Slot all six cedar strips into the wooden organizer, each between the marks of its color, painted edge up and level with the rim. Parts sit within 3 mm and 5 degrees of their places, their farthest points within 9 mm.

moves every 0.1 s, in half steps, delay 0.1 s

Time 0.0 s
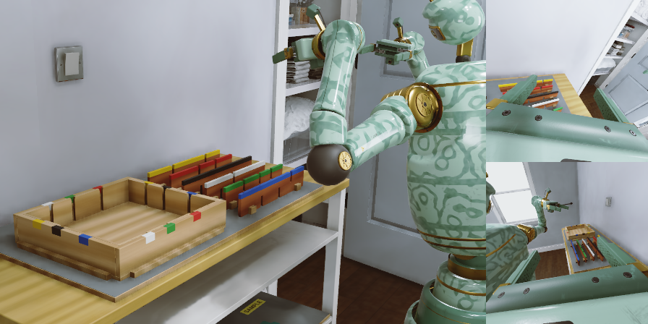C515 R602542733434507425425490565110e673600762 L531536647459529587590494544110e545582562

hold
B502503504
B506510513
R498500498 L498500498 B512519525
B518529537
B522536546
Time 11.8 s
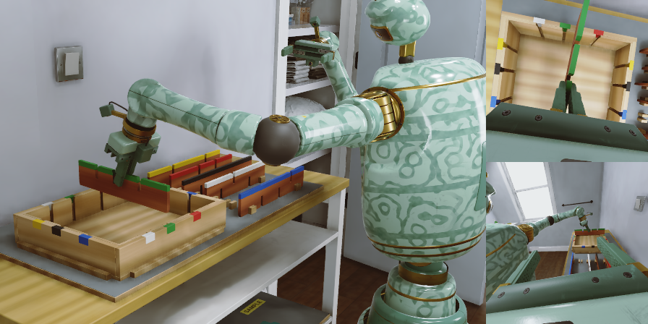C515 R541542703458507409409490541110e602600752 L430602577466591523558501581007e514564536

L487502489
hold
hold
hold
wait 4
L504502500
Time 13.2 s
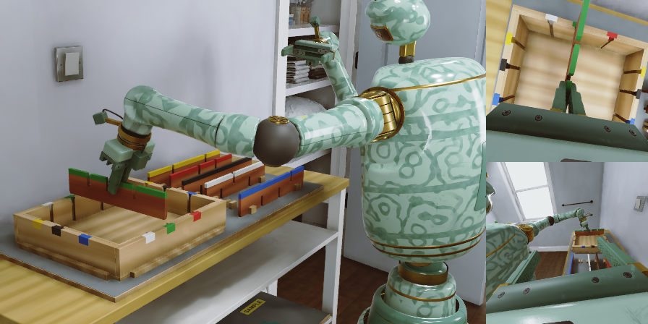C515 R541542703459507409409490541110e602600752 L430606575465591522555501583007e515564536

L502518500
L502520500
L500526500
L500532500
L500540500
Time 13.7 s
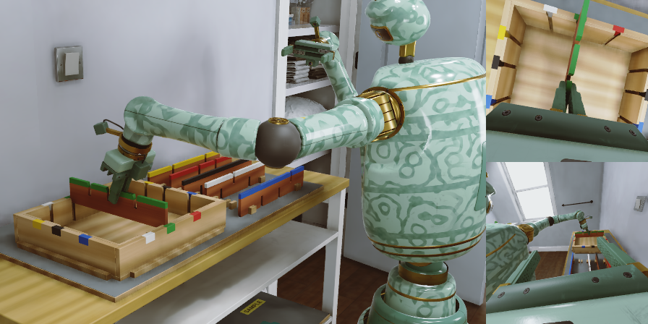C515 R541542703459507409409490541110e602599752 L430612575465591522555501583007e515565535

L502542500
L502542500
L502536500
L500524500
L500514500
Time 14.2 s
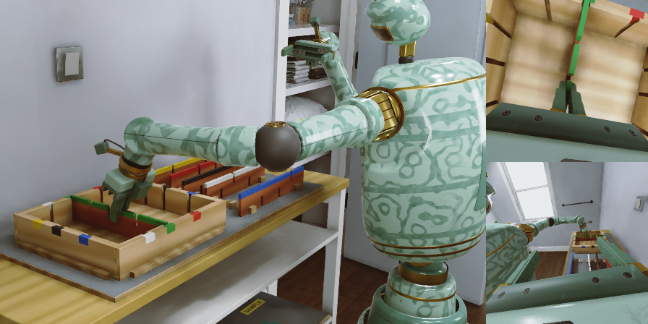C515 R541542703459507409409490541110e602599752 L430622575465591522555501583007e515567535

hold
L502506500
hold
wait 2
L500504500500500500521
hold
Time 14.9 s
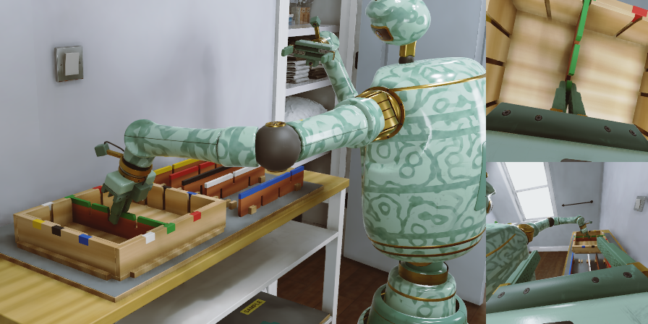C515 R542542703459507409409490541110e602600752 L430623575465591521555502583025e515567536

L500498500
L502492500
L502482500
L500470500
L502448502500502500500
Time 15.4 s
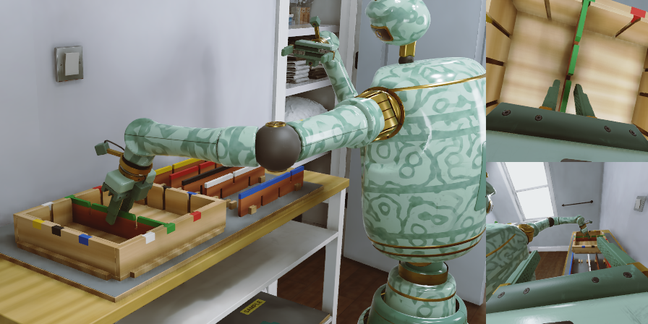C515 R541542703459507409409490541110e602599752 L430620575465591521555502583028e515566535

L505428510500504500500
L509422533500514500500
L513432563498526498500
L520456593498538498500
L526476612498546498500
